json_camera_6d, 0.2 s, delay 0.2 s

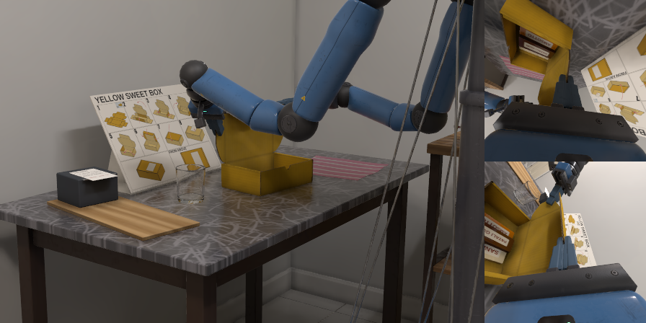R 113 -169 2201, -92 17 -35, -16 -99 -4, 2. L -67 -90 2064, 26 60 76, -93 -7 37, 2. Base. Camera 1271, 1 -98 -21
{"right": {"position": [0.113, -0.169, 2.201], "rotation": [0.350, -0.018, -0.937, -0.163, -0.986, -0.042], "gripper": 0.002}, "left": {"position": [-0.067, -0.090, 2.064], "rotation": [-0.274, 0.795, -0.541, -0.927, -0.070, 0.368], "gripper": 0.002}, "base": [0.000, 0.000, 0.000]}

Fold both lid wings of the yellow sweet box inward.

{"right": {"position": [0.112, -0.147, 2.207], "rotation": [0.324, 0.518, -0.792, 0.278, -0.852, -0.444], "gripper": 0.000}, "left": {"position": [-0.068, -0.089, 2.064], "rotation": [-0.263, 0.793, -0.550, -0.930, -0.057, 0.362], "gripper": 0.000}, "base": [0.000, 0.000, 0.000]}
